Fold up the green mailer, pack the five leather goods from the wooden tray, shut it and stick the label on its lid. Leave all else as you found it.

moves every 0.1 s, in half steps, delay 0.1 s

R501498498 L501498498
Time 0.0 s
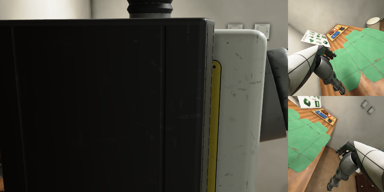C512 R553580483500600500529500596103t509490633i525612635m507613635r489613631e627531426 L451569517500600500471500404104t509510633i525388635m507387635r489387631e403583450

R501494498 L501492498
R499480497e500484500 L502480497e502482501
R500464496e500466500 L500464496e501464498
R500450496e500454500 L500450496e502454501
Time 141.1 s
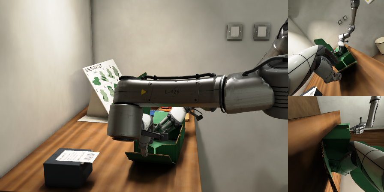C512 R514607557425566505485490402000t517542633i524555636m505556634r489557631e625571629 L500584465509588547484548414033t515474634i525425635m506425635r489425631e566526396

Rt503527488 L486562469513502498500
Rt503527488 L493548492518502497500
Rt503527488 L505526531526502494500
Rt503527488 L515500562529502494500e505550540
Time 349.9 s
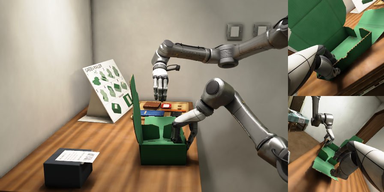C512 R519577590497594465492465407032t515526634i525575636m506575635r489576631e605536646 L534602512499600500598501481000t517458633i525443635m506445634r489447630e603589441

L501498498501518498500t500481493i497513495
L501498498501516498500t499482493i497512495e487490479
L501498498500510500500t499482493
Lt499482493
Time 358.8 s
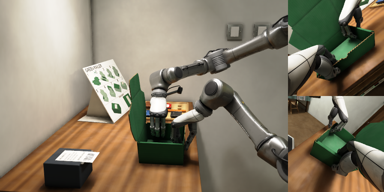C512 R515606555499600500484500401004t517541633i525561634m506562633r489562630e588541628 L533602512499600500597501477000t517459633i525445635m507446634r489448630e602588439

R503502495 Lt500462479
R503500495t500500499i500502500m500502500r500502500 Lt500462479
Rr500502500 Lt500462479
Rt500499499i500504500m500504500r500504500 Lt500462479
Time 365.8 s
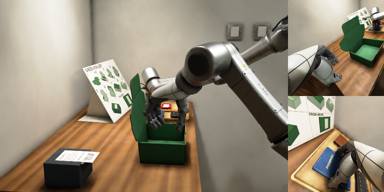C512 R506608646500600502512498599098t509493634i525608635m506606635r489606631e593553623 L515563453506596527584509447040t514478634i525421635m507421635r489421631e597571403

R503486499t500507501i499496501m500501500
R503480499t501515502i499493501m500501500r500499500
R503470499t501520502i499490501m500498500r500498500e493484508
R502456501t500517502m500495500r500496501
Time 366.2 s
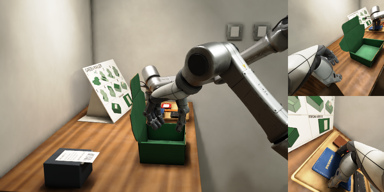C512 R506605646500600502512498599094t510495634i525606636m506606635r489605631e593552624 L515563453506596527584509447040t514478634i525421635m507421635r489421631e597571403

R502444501t500516502i500491501
R503434499t500516502
R503446499t500516502r500496501
R503472499t500517502r500497500
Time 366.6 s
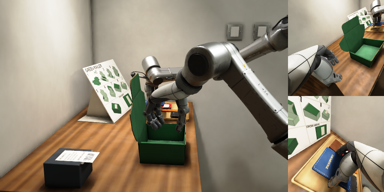C512 R506593646500600502512498599093t510495634i525605636m506606635r489605631e593548628 L515563453506596527584509447040t514478634i525421635m507421635r489421631e597571403

Rt500517502
Rt500517502
Rt500517502r500496501
Rt500517502
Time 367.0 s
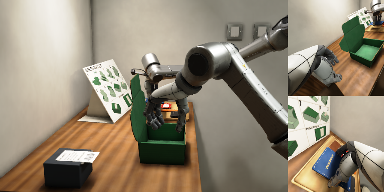C512 R506592646500600502512498599093t510496634i525605636m506606635r489605631e592547628 L515563453506596527584509447040t514478634i525421635m507421635r489421631e597571403

R504492498t499516502
R507462483500494500500t499516502r500497500
R512434463500486500500t499517502
R520444433500474500500t499517502e513496517
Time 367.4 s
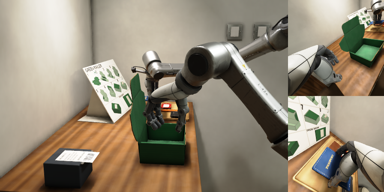C512 R507587643500600502509498600093t510495634i525605636m506606635r489605631e593547629 L515563453506596527584509447040t514478634i525421635m507421635r489421631e597571403

R528470408498464499500t499516502
R532488396498460499500t499516502r500496501
R530494395498458499500t499516501
R530496395499458497500t499516501e511516497
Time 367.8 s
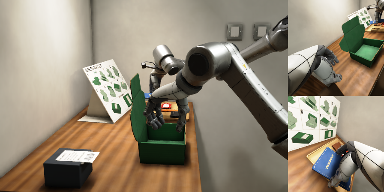C512 R513581624499600502483498599093t510495634i525605636m506606635r489605631e597549632 L515563453506596527584509447040t514478634i525421635m507421635r489421631e597571403

R530496395499458497500t499516502r500497500e505510496
R530496392498458499500t499516502e502512492
R530496392498458499500t499516502e498514487
R531496393498458499500t499516502e496512484
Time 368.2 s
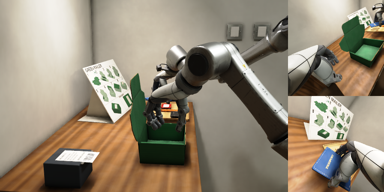C512 R519580602499600502454497589093t510495634i525605636m506606635r489605631e599552631 L515563453506596527584509447040t514478634i525421635m507421635r489421631e597571403

R531496393498458499500t499516502e492510482
R529496394497458498500t499516502e487510479
R524496394497458498500t499516502e480508475
R516496392498458499500t499516502e472504468
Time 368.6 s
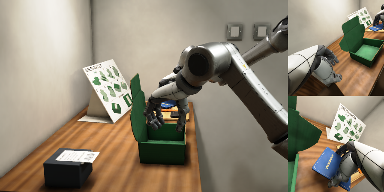C512 R525580579499600502429498570093t510495634i525605636m506606635r489605631e598555627 L515563453506596527584509447040t514478634i525421635m507421635r489421631e597571403

R507498391500460500500t499516502e467502460
R496502391498462499500t499516501e461500455
R484504392498462499500t498516501e459496451
R476504394498464499500t498516502e457492447
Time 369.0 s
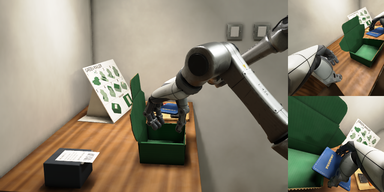C512 R525580556499600502412498547093t510496634i525605636m506606635r489605631e591555619 L515563453506596527584509447040t514478634i525421635m507421635r489421631e597571403

R474506397497466501500t498516502e459490447
R473516399497466501500t498516502e464494447
R473528406497468501500t498516502e473500447
R481556429497476501500t498516502e491512460
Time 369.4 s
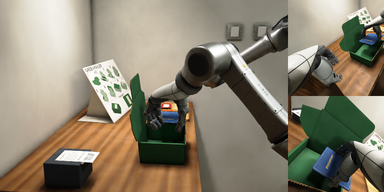C512 R519583533499600502403499522093t510495634i525605636m506606635r489605631e582553607 L515563453506596527584509447040t514478634i525421635m507421635r489421631e597571403

R489582455497484501500t498516501e509526473
R496594479t498516501e521534484
R500592496t498516501e524534491
R502570501t498516502i499491502r500496501e521526496
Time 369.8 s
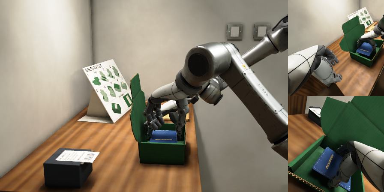C512 R517600524500600501401500513093t510496634i525605636m506606635r489605631e582558600 L515563453506596527584509447040t514478634i525421635m507421635r489421631e597571403

R503546502t498516502e514518496
R503522502t498516502
R502506504499500502500t498516502r500498500
Rt498516502
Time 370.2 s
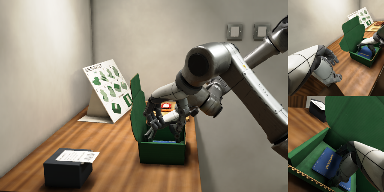C512 R517609524499600501401499513093t510495634i525605636m506605635r489605632e585562599 L515563453506596527584509447040t514478634i525421635m507421635r489421631e597571403

Rt498516501
Rt498516501r500497500
Rt498516501
Rt498516502
R502500504t498516502r500496501
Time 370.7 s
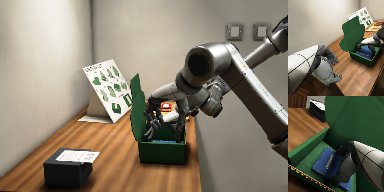C512 R517609524499600500401499513093t510495634i525605636m506605635r489605631e586562600 L515563453506596527584509447040t514478634i525421635m507421635r489421631e597571403

Rt497516502
Rt497516502i500492501
R501498503t497516502r500497500
Rt497516502r500498500
Rt499508501i500496501m500498500r500499500
